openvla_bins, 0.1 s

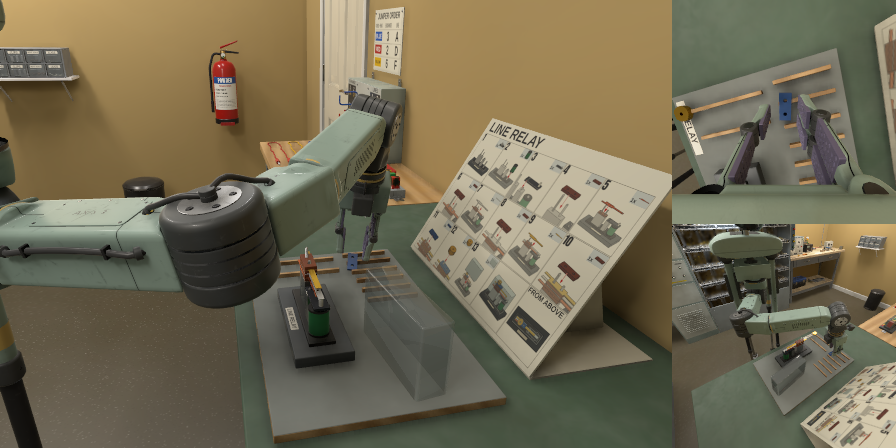R 33 36 880, -10 78 62, 99 12 1, 34. Base. Camera 1266, 1 -93 -37

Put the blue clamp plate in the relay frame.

127 131 130 128 129 126 58 128 128 128
